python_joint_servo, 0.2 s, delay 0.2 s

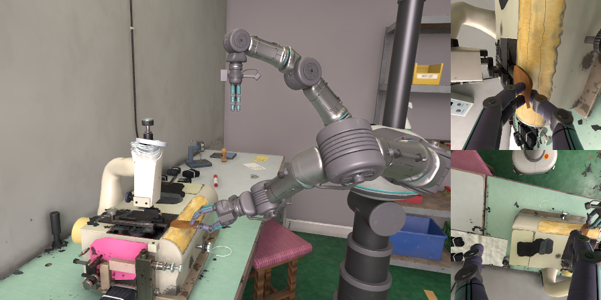R joints 145 -2 24 42 -12 -104 -72, 377 -106 393, 0 0 -100, 0 100 0, 83, tips 0 -50 96, 8 49 97, -8 49 97. L joints 111 35 42 110 7 46 -60, 467 123 151, 88 -20 -44, -43 9 -90, 0, tips 0 7 98, 8 -6 99, -8 -4 99. Torso joints 283. Camera 425 767 466, -3 -97 -22, -100 2 2
right.servo_j([2.528, -0.037, 0.418, 0.735, -0.214, -1.818, -1.257])
right.gripper.move(0.083)
right.move_thumb(0.000, -0.050, 0.096)
right.move_index(0.008, 0.049, 0.097)
right.move_middle(-0.008, 0.049, 0.097)
left.servo_j([1.940, 0.602, 0.734, 1.919, 0.121, 0.802, -1.053])
left.gripper.move(0.000)
left.move_thumb(0.000, 0.007, 0.098)
left.move_index(0.008, -0.006, 0.099)
left.move_middle(-0.008, -0.004, 0.099)
torso.move(0.283)

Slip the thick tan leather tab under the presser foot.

left.servo_j([1.918, 0.596, 0.737, 1.908, 0.103, 0.807, -1.042])
left.move_thumb(0.000, -0.003, 0.094)
left.move_index(0.008, 0.004, 0.095)
left.move_middle(-0.008, 0.003, 0.095)
